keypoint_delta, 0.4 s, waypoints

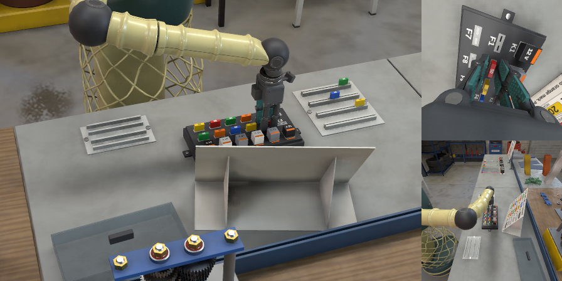R 191 1270 1542, 0 100 0, 32 0 -95, 24. Base. Camera 1336, 2 66 75, 100 -2 0

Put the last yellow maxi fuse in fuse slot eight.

R520470510500500500500500500 B500500500
